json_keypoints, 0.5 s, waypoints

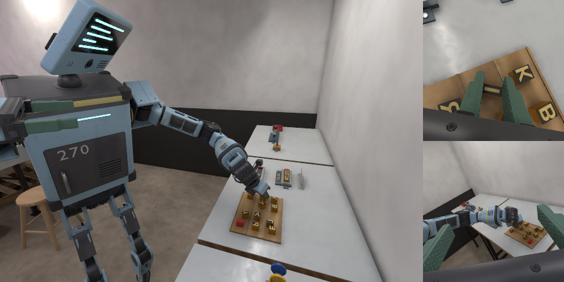R 412 -72 492, 14 99 -7, 98 -15 -13, 110. L 520 527 37, 9 61 -79, 99 -14 1, 24. Base. Camera 918 -134 578, -69 63 -36, 68 73 -3
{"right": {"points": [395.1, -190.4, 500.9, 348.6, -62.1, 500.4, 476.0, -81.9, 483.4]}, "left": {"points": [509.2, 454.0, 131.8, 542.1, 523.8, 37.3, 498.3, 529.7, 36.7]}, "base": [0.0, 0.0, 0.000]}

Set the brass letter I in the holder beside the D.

{"right": {"points": [395.2, -190.4, 500.8, 348.6, -62.2, 500.2, 476.0, -81.8, 483.6]}, "left": {"points": [504.7, 460.4, 171.5, 530.9, 531.5, 76.9, 496.7, 535.3, 76.5]}}
